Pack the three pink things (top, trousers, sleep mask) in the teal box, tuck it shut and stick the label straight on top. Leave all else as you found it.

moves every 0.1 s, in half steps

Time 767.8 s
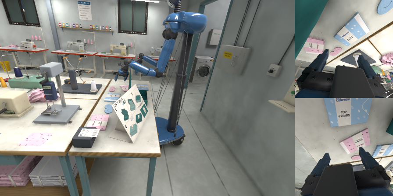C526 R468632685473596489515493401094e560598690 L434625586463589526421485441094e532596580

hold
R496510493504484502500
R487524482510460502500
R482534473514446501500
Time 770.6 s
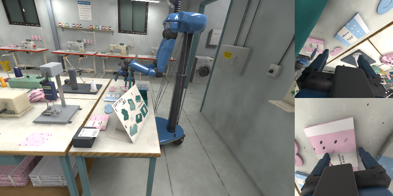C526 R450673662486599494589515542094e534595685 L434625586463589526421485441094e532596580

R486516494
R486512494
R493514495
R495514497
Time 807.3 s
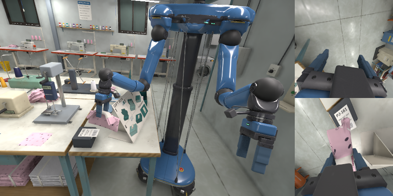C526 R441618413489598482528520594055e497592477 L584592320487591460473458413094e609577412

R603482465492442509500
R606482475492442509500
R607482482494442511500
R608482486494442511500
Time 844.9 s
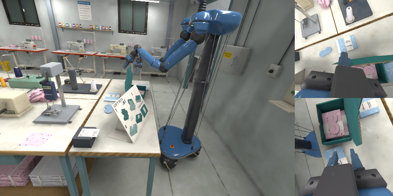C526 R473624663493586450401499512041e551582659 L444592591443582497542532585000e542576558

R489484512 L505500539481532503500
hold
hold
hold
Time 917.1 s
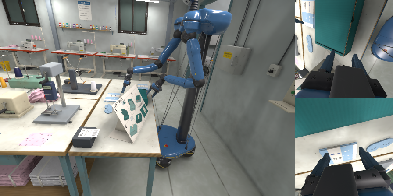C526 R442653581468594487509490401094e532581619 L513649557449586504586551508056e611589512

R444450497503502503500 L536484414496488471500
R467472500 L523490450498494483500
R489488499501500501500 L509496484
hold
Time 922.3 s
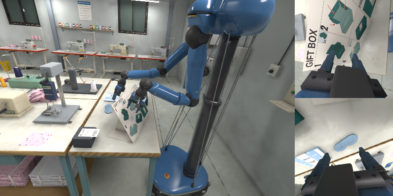C526 R436645524464593500481492402094e536576533 L482623442466589531590540483056e574597441

L449506395519502531500
L445522402518498535500
L434536414515494538500
L418552439511492536500
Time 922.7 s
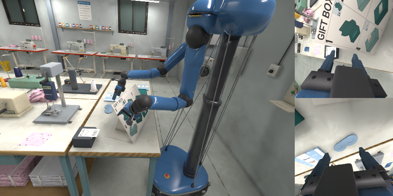C526 R436645524464593500481492402094e536576533 L470625420447573544577562490056e564598439

L407564465505490533500
L402570486504490531500
L404570497504490529500
L413566502502488523500
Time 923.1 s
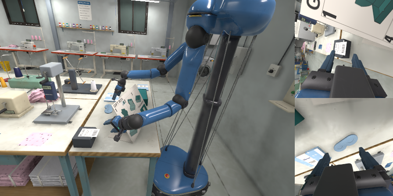C526 R436645524464593500481492402094e536576533 L449639413429554544560580498056e554597432

L426558504500490518500
L459536505499494511500
hold
L501504504
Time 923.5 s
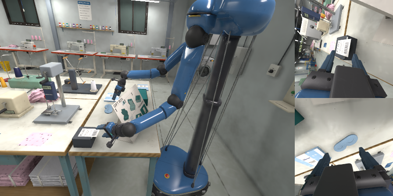C526 R436645524464593500481492402094e536576533 L436649413421545541550587501056e548596429

hold
L497504505
L473516518500498500500
L450530528
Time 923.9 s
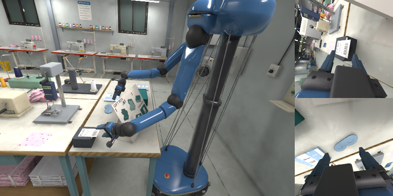C526 R436645524464593500481492402094e536576533 L434650415420545540550587501056e546596428

L449532527500498500500
L461522519
L480510510
hold
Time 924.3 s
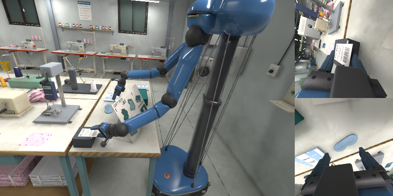C526 R436645524464593500481492402094e535576533 L425655419420545539550587502056e538594426

hold
L503500500500500500460
L500500500500500500460
L500500500500500500460
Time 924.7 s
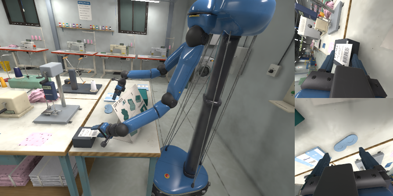C526 R436645524464593500481492402094e536576533 L425655419420545539550587502053e538594426

L500500500500500500460
L500500500500500500461
hold
hold
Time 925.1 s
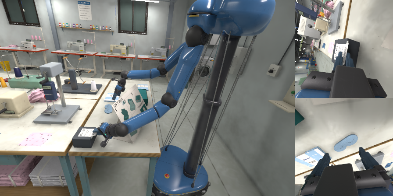C526 R436645524464593500481492402094e535576533 L425655419420545539550587502005e538594426

hold
hold
hold
L500496500
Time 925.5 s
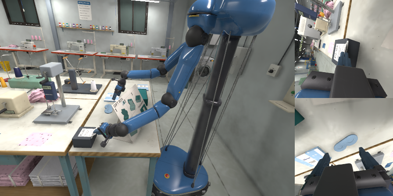C526 R436645524464593500481492402094e535576533 L425655419420545539550587502000e538594426

L500480500
L497460500
L497448500
L496438501
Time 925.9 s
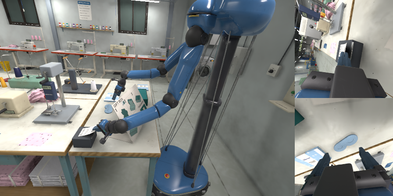C526 R436645524464593500481492402094e535576533 L425648419420545539550587502000e540595427

L501432501
L508434500
L506460500
L501486501
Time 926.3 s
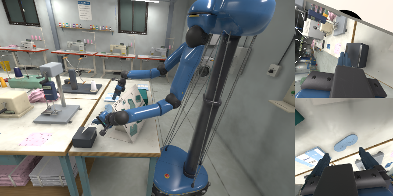C526 R436645524464593500481492402094e535576533 L425636419420545539550587502000e544596429

L500498500
hold
hold
L500500500
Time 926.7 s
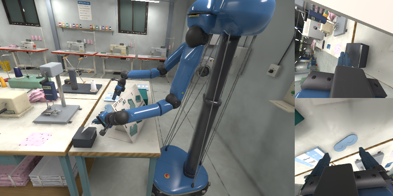C526 R436645524464593500481492402094e535576533 L425635419420545539550587502000e544596429

R501498499497508500495 L487496512497504494500
R502496493492524500500 L461490532494510484500
R501496489487536498460 L443488553490516474500
R499496487485544498460 L438486569486518467500
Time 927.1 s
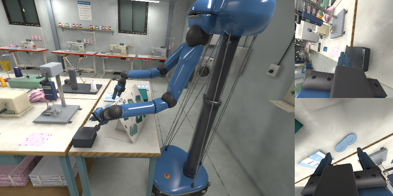C526 R437644523465594500465487407075e535575533 L418634426428555542559581494000e535593428

R501496486483550499460 L450488582484516464500
R502494485483552499460 L475492592479510465500
R504494486483550499460 L503498596476506467500
R503492489483548499468 L526506598475502472500
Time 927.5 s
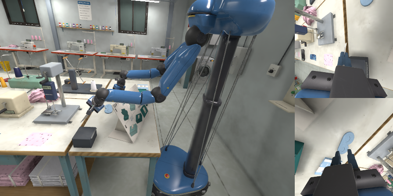C526 R436643519466594501433477430017e535575531 L412633445450578538577560478000e521588433

R505492488485544498500 L538510597475498474500
R504494486486542499500 L544514597475494474500
R501496489486540499500 L540514590476494479500
R499496490489536499500 L535514578477494483500
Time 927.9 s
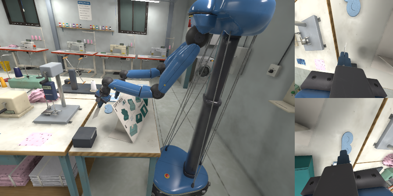C526 R437642517467594501414471458000e534574530 L420635466464591520587541471000e520588443

R499496493492526500500 L527510557482496486500
L513504526
R501498499500502500500
hold
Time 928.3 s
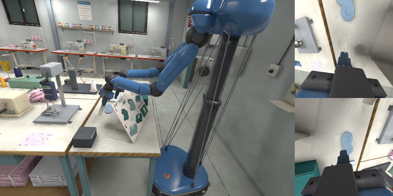C526 R437642516468595502410470470000e534574529 L424637474469594511590533470000e519587448

R501498499500500500500
hold
hold
B500495500
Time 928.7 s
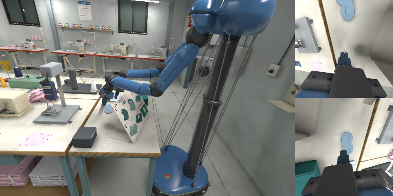C526 R437641516468595502410470470000e534574529 L424637474469594512589533470000e519587448

B500486500
B500475501
B499466501
B499457500
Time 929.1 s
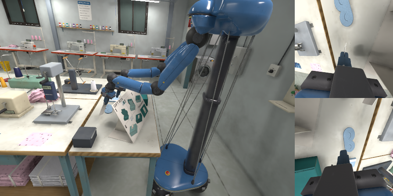C526 R440642524468595502410470470000e537574538 L426637482469594512590533470000e523587457

B499450500
B499445501
B499441501
B499438501
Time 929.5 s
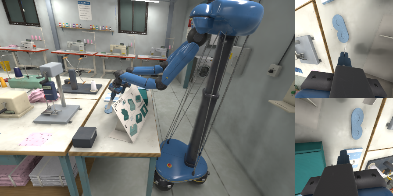C526 R448641548468595502410470470000e545574561 L434637505469594512590533470000e530587480

B499438501
B499439501
B499441501
B499445501
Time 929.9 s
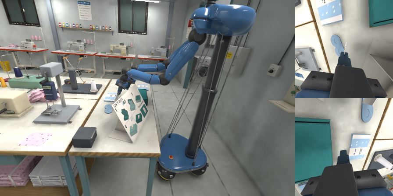C526 R456641573468595502410470469000e553574587 L443637531469594512590533470000e539587505

B500451500
L499500496 B500458500
B499467501
B499476501
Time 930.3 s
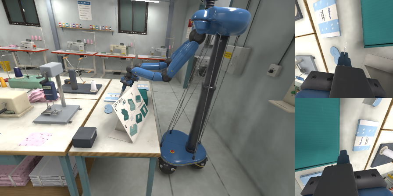C526 R462641590468595501410469469000e559574605 L449636548469594511590533470000e545587523

B500485500
hold
hold
R499500490499504499500 L517498522502496511500 B500500500
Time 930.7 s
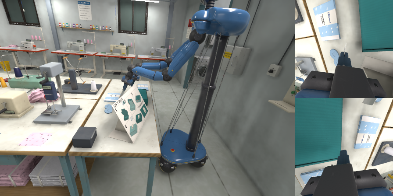C526 R463641594468595501410470469000e560574608 L450636552469594511590533471000e546587527

R501500489496508498500 L539494553506490524500
R505498493494508500500 L561490571509488535500
R507498493493510501500 L574486574515488540500
R509500486492512500500 L584488559520490544500
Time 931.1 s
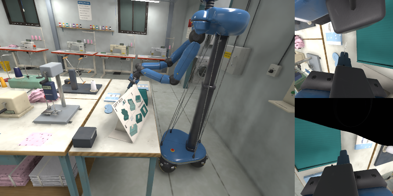C526 R464642592468595500408469476000e560574608 L462635566447583514581555481000e566595526

R508504479493512498500 L591492545526494544500
R510506469493512498500 L591496545532498541500
R514508461494512500500 L586502549532502539500
R515508463496512498500 L578504551526504533500
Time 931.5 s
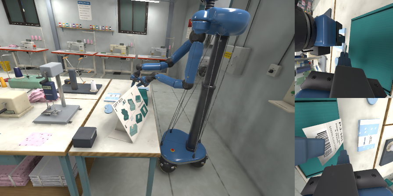C526 R466643586469595498406469487000e561574606 L481634576424559528560580497000e592598515

R515506468496510498500 L567504551523506525500
R510504481497506500500 L541504533515506516500
hold
R500500500
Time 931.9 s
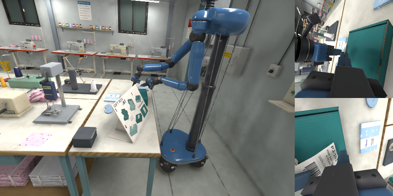C526 R468644581469595498405469492000e562575604 L491634583418545536549587504000e598597509

hold
hold
hold
R503504497 L500508497
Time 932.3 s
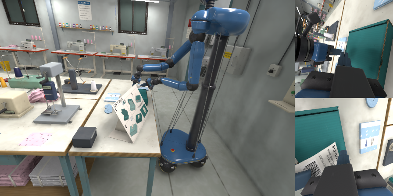C526 R468644581469595498405469492000e562575604 L490634583418545536550587504000e598597509

R503508495500502500500 L500520494
R506512495 L500530494499502499500
R511514498 L503538497
R514522501 L513540499
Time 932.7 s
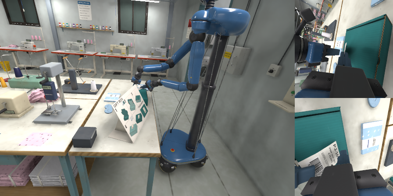C526 R469646581469595498405469493000e563576604 L491640582419546536550586503000e597597510

R515526502 L523542501
R515530502 L523546501
R514534501 L517544501
R508532500 L508526500
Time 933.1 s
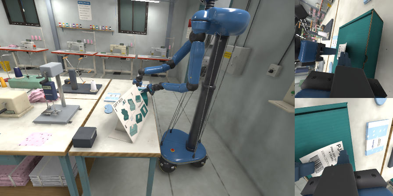C526 R473653581469595498405469493000e565577604 L495650582419546536550586503000e597597509

R504526502 L501508501500500500518
R501512501 L501500501
R503506500
hold
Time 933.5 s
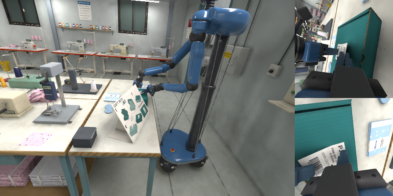C526 R473656581469595498405469493000e565577604 L495651583419546536550587503007e597597509

hold
hold
L500500500
L511500501
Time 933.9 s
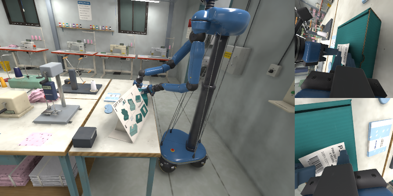C526 R473656581469595498405469493000e565577604 L495651583419546536550586503018e597597509

L528500502
L545500503
R503502500 L555498502
R508492500 L561488491
